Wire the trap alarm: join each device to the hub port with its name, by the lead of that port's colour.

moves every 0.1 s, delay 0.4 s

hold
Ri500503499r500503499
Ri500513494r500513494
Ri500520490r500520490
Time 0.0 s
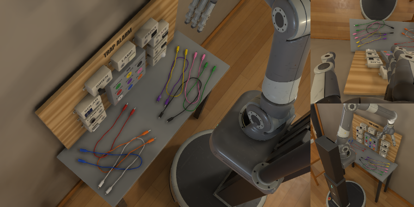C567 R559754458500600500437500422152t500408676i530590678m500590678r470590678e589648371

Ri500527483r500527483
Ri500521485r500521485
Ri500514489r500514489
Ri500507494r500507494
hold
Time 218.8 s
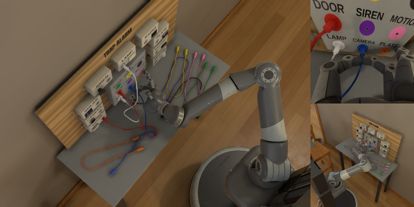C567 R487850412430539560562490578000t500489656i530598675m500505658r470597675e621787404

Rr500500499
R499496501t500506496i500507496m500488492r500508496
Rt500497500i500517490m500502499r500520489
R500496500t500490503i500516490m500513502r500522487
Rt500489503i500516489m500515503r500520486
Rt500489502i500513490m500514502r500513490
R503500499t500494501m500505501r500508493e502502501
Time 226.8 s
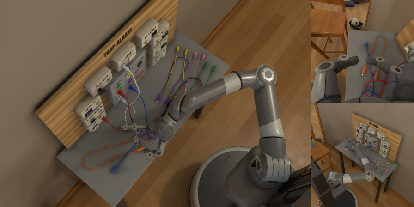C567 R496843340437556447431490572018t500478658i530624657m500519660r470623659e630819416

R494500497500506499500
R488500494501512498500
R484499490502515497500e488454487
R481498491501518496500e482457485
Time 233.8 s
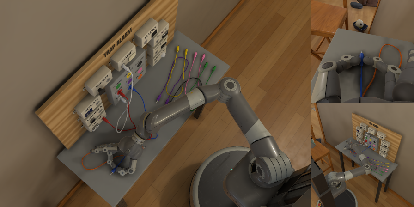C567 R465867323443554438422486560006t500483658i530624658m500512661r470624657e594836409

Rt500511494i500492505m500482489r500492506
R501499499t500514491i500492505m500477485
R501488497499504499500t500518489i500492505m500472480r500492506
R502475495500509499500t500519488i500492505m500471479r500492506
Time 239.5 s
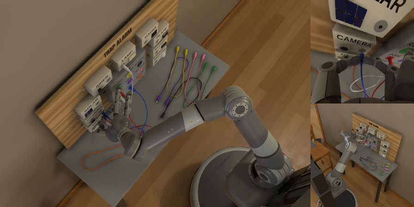C567 R456828374448554566560467573005t500484659i530623659m500512661r470627655e580767364

hold
hold
hold
hold
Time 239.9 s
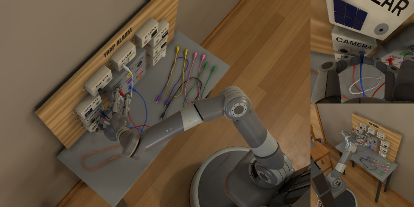C567 R454828375448554566560467573005t500483659i530623659m500512661r470627655e580768364

Rt500505497i500503498m500492495
Rt500500501i500501500m500499500
Rt500498500m500501500
Rt500497500i500499501m500503500
Rt500495500m500505500
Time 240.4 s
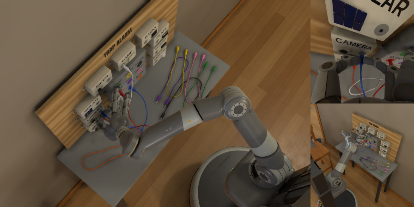C567 R454828375448554566560467573006t500483659i530623659m500512661r470627655e579768364

Rt500493500m500509500
Rt500496499i500501499r500499501
Ri500501499m500504499
Rr500498501
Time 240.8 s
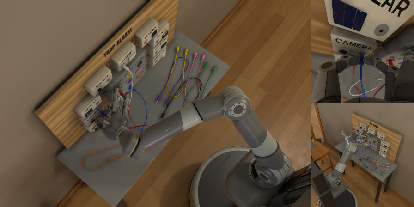C567 R454828375448554566560467573009t500481659i530623659m500514661r470627655e579768364

Ri500502498r500499501
hold
hold
R501500500i500503497
R501500499
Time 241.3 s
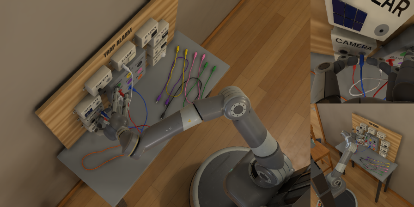C567 R454828375448554566560467573021t500477658i530623659m500521660r470624657e579768364

R502500498
R505500496
R508501495502499502500e506496501
R510503493504497504500
R509506495506496507500
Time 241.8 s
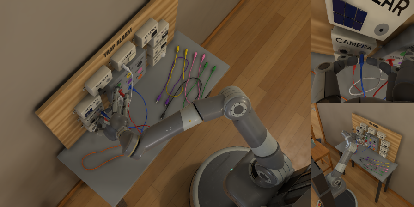C567 R454828375448554566560467573021t500477658i530622659m500521660r470625657e579768364

R507507497508496510500
R505506498507496509500
R502503499
hold
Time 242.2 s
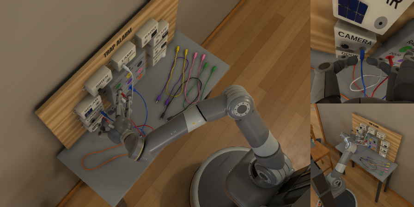C567 R458829373444549567559467574021t500477658i530622659m500521660r470625657e582766364

R500501500500500500500
hold
hold
hold
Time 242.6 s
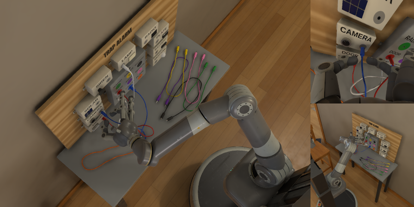C567 R459831372436537568559467574021t500477658i530622659m500521660r470625657e584764364

Rt500505500i500502498m500495500
R500500501
R500500501500500501500m500495500
Rt500504500i500503497m500495500
Rm500495500
Rt500503500m500495500
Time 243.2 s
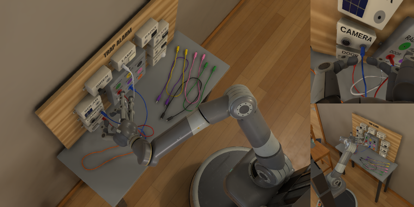C567 R459831372436537568559467574019t500477658i530622659m500520660r470625657e584764364

Rt500504500m500495500
R500500500t500504500m500495500
R498500501t500504500m500495500
R496500503t500505500m500495500
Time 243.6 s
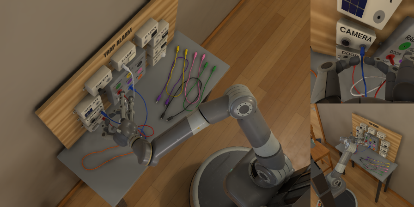C567 R459831372436537568559468574008t500482658i530621660m500513660r470625657e584764364

R494499505m500500499
R492498508t500505497i500502498m500491495r500498502
R491498509t500510493i500499501m500481488r500495505
R491499510t500513491i500495504m500474484r500491508
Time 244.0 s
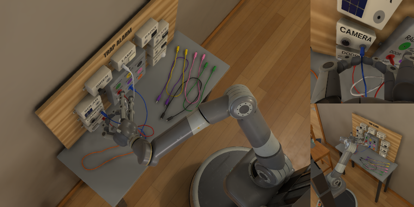C567 R459831372436537568559468574001t500486658i530621660m500509660r470625657e584764364

R490499510i500493505r500491507e495508506
R489499511i500492506r500492506
R489500512i500492505r500492506
Ri500492505r500492505
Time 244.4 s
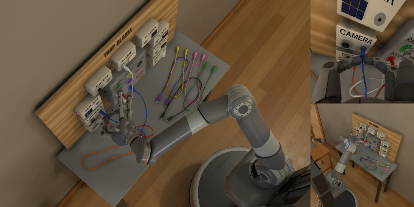C567 R457831373436537567559468574001t500487657i530620662m500511660r470623659e583765364

R490499510i500493504r500492505
R493499507i500493504
R497499504i500493504r500494503
R499499502
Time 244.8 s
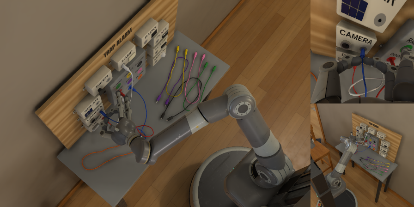C567 R457831373436537567559468574002t500487657i530611668m500512659r470613667e583766365

R499499502i500496502r500495503
Rr500495503
hold
Ri500498501r500498500
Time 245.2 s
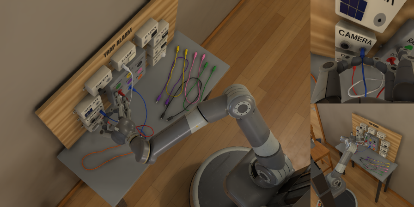C567 R457831374436536567559468574001t500487657i530602673m500511660r470604672e583766365

hold
Ri500498501r500499500
Ri500499500r500498501
R499500501t500509494i500507496m500483489r500506497
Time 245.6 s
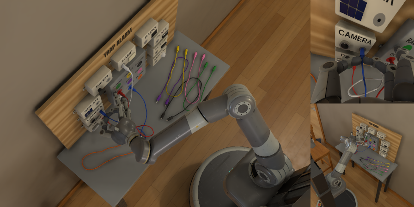C567 R457831374436537567559468574001t500486658i530598675m500510660r470598675e583765365

R500500501t500499498i500517490m500497496r500519489
R500500500t500493500i500517490m500508499r500524485
Rt500492501i500516489m500510500r500516489
R501499499t500492501i500514489m500511501r500512490
R502498498t500496501m500505501r500507494
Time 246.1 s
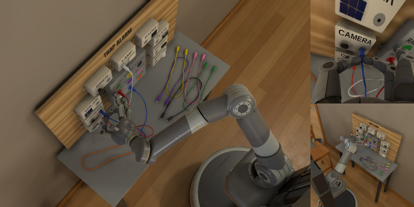C567 R457831374436537568559468574001t500486658i530598675m500510660r470597675e583765365

R508493488t500499500i500506495m500501500
R515486477498501499500
R521476465495502498500e515480482
R526471459491503496500e520477480
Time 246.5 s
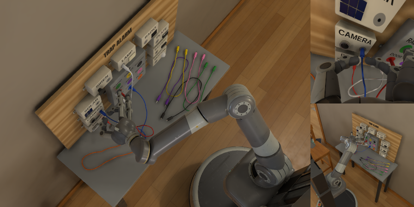C567 R457831374436537568559468574016t500479658i530618662m500519660r470620661e583765365

R533470458487504493500e527475478
R538473462484505491500e531476479
R538481476486504492500e532480486
R535490491489503493500
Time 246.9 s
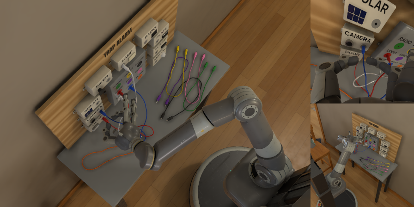C567 R463825364437540567560470574019t500478658i530625657m500520660r470625657e588759360

R534495499491502494500e535485487
R533496500492502495500e535487487
R530496504493502496500e527495504
R527498511493502495500e520504525
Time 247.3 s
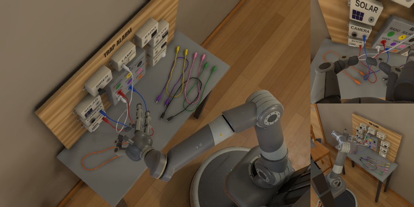C567 R479814349446558560561478576019t500478658i530625657m500520660r470625657e601749352

R526499515493501495500e516510536
R526498514493501495500e514514540
R529501524492502494500e519518543
R535507540490502493500e528523546
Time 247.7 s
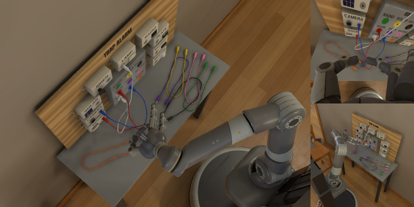C567 R493812349451568554562483577019t500478658i530625657m500520660r470625657e616744349

R539513550489501493500e535527547
R540517552489500493500e537530543
R539523551490500492500e536531538
R539527550490500492500e533532533
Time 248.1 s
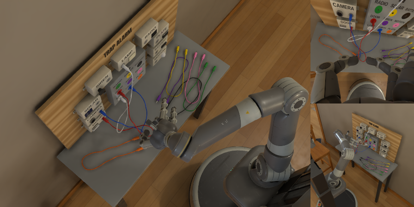C567 R505812356458577547562487577019t500478658i530625657m500520660r470625657e623750366

R535532550489499490500e525533530
R527536550488498488500e512532527
R516540550489498487500e498531525
R507543550490497488500e485531525
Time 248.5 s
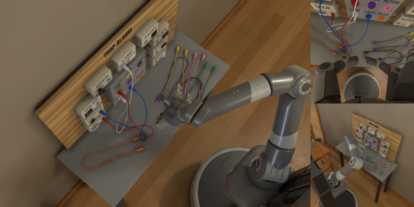C567 R522820378466588534561493579019t500478658i530625657m500520660r470625657e639762385

R497545546491497489500e477531523
R488545539494498492500e472530520
R484539528497499496500e475527516
R485529518e481520511
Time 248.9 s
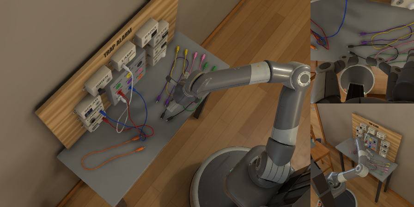C567 R534835399480596518558497582019t500478658i530625657m500520660r470625657e646777398

R489518510e489512506
R494507504e495505502
Re499500500
hold
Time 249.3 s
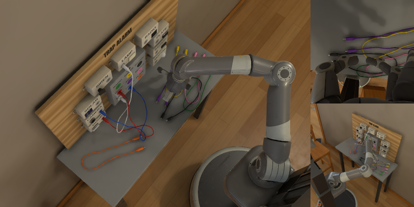C567 R531855416492600506554499584019t500478658i530625657m500520660r470625657e635791407

R500499499501500500500
hold
R500500500
hold
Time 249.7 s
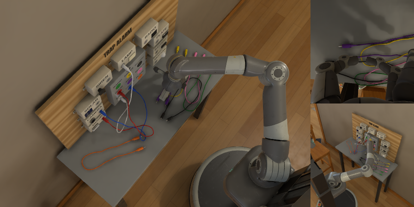C567 R528860419492599506554499584019t500478658i530625657m500520660r470625657e632794409

hold
R499506500
R499513501
R498518501e499513506
R498519501
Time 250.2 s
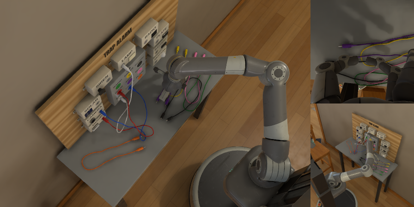C567 R528859419492599507554498584019t500478658i530625657m500520660r470625657e632794409

R499517501
R499512500
R500505500
R500501500
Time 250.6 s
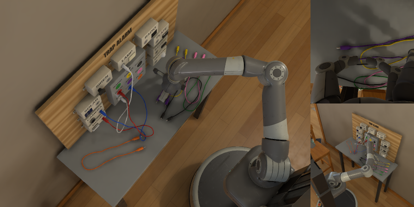C567 R527864419492599507554498584019t500478658i530625657m500520660r470625657e631797410

hold
hold
Rt500505500m500495500
hold
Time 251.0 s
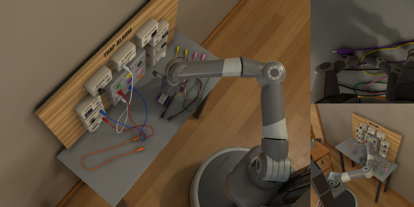C567 R527870419492599507554498584018t500478657i530625657m500520660r470625657e631800411

Rm500495500
Rt500503500m500495500
Rt500503500m500495500
Rm500495500
Rt500503500m500495500
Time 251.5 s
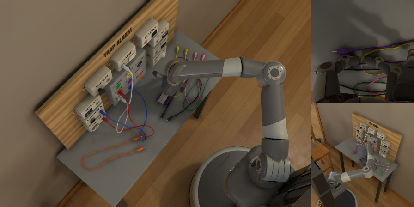C567 R527870419492599507554498584012t500481657i530625657m500517660r470625657e631800411

Rt500504500m500496500
Rm500495500
Rt500504500m500495500
Rt500504500m500495500
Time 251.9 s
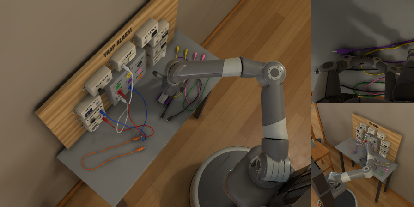C567 R527870419492599507554498584003t500485657i530625657m500511660r470625657e631800411

Rt500505500
Rt500503498i500498501m500494497r500498502
Rt500506496i500493506m500488493r500493506
Rt500509494i500493506m500484490r500493506
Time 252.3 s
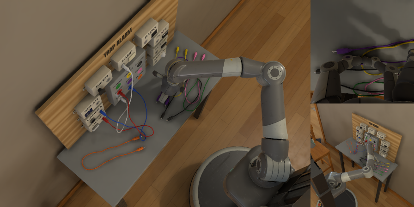C567 R527869419492599507554498584000t500487658i530625657m500507661r470625657e631800411

Ri500492506r500492506
Ri500492506r500492506
Ri500492506r500492506
Ri500492505r500492506
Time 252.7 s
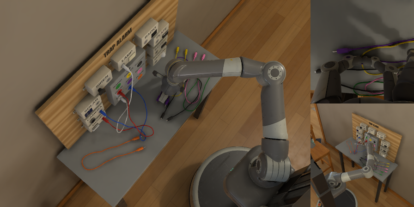C567 R527869419492599507554498584000t500488659i530622659m500507661r470623659e631799411

Ri500492505
Ri500492505r500492506
R500496499i500492505
R499486497i500492505r500492506
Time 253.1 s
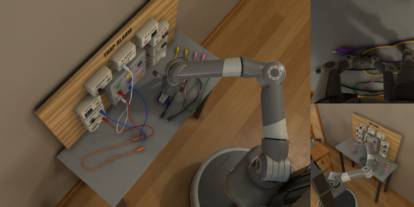C567 R527869419492599508554498584000t500488659i530612667m500507661r470618663e631799411

R499474495i500493504r500492505e502488495
R499463491500501502500r500493504e504482492
R498457487503502506500r500494503e510477489
R497455483507502510500t500507496i500498500m500488493r500493504e518476487
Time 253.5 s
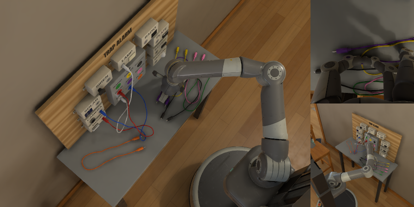C567 R527868419493599508554497584000t500488659i530605671m500507661r470614666e631798411

R497455481509503512500t500505497i500498500m500492495r500493503e521477487
R496455481509503512500i500498501m500490494e521478486
R497455482509503512500t500506496i500498501m500489493r500496502e519479485
R498455482509502511500t500507495m500488492r500497501e518481485
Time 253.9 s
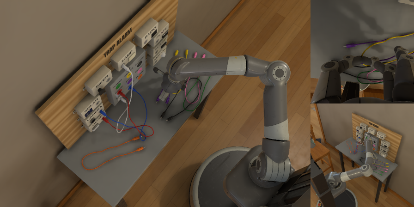C567 R526854416488599510555498583000t500488659i530598675m500507661r470604672e633791407

R499455482508502511500t500508495m500486491e515481485
R499455483507502510500t500509494m500485490e513482484
R499454486506502508500e510483484
R498453490506501507500e506484485
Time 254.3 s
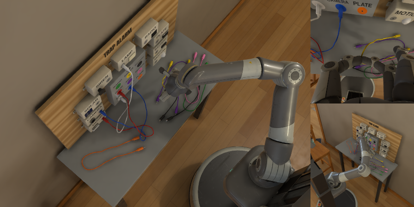C567 R524834408471593524560497580000t500488659i530596676m500507662r470597675e642781401

R498452494505500506500e503486487
R498452496503500504500e500487488
R498452497503500504500e497487488
R498451497503500503500e496487487
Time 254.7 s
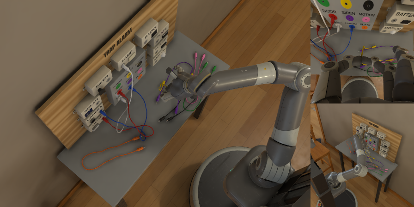C567 R524813401459584536563498578000t500488659i530595676m500507661r470594676e648772394

R499451498502500503500
R498451498502500503500
R499453499502500502500
R499456499
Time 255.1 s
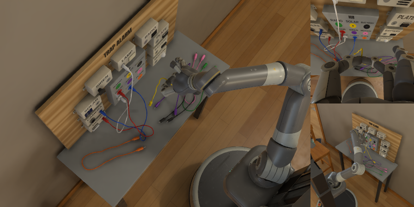C567 R523792399453578541563498578000t500488659i530595676m500507661r470594676e648766388

R499463500501500501500
R500473500
R500483500e495497497
R500493501
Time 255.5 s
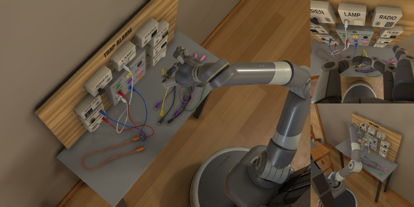C567 R522770398450575543563498578000t500488659i530595676m500507661r470594676e645760381

hold
hold
hold
hold
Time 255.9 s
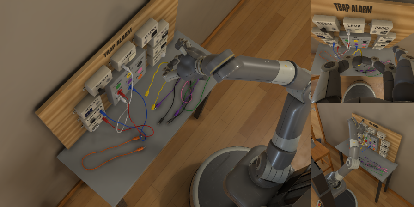C567 R522757398449575543563498578000t500488659i530595676m500507661r470595676e641756377

hold
hold
hold
hold
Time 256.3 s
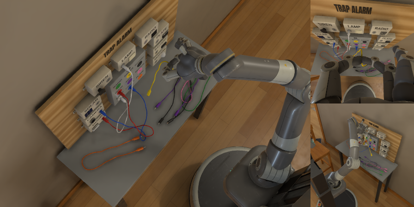C567 R522757398449575543563498578000t500488659i530595676m500507661r470595676e641756377

hold
hold
hold
hold
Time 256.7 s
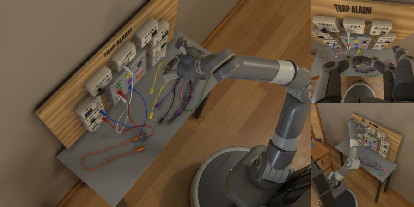C567 R522757398449575543563498578000t500488659i530595676m500507661r470595676e641756377

hold
hold
hold
hold
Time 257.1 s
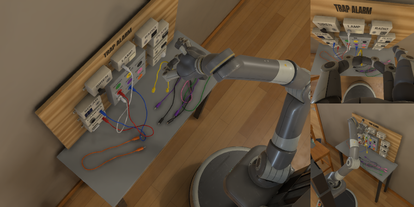C567 R522757398449575543563498578000t500488659i530595676m500507661r470595676e641756377

hold
hold
hold
hold
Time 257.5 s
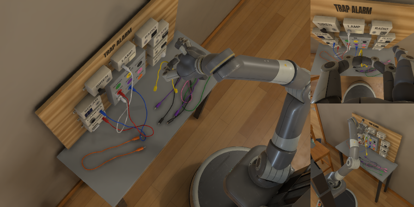C567 R522757398449575543563498578000t500488659i530595676m500507661r470595676e641756377

hold
hold
hold
hold
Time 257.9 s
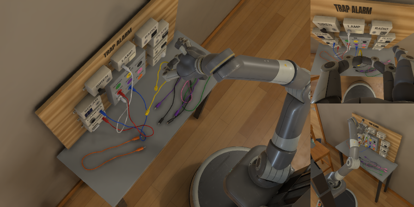C567 R522757398449575543563498578000t500488659i530595676m500507661r470595676e641756377

hold
hold
hold
hold
